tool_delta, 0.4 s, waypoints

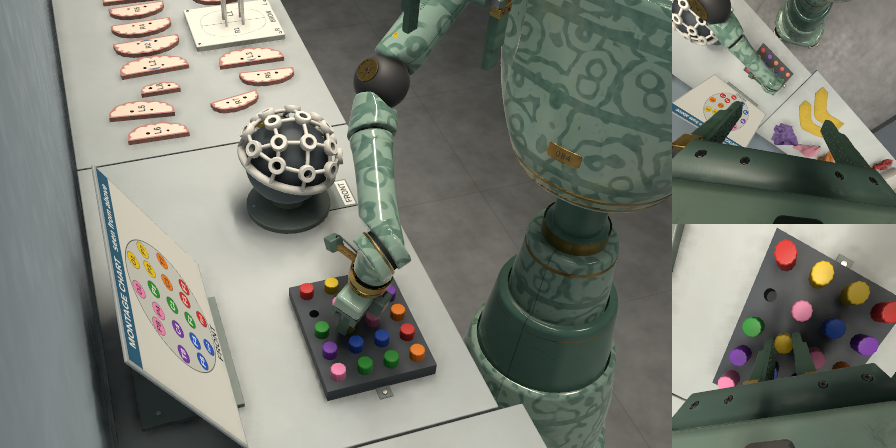R 44 1114 938, -21 97 14, 54 0 84, 23. L 150 547 910, 0 100 0, 74 0 -67, 110. Base. Camera 1959, 1 69 73, 100 -2 0

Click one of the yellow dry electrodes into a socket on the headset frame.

R506500481500500500489 B500500500
